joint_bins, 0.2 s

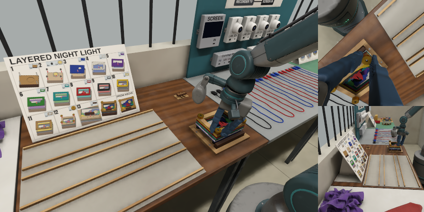R joints -12 -7 141 8 40 46, 333 85 82, 8 10 -99, 63 76 13, 22. Torso joints 30. Base. Camera -65 399 503, 78 -21 -59, -22 -97 5

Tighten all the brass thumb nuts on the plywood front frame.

125 127 129 118 125 192 0 128 128 128 128
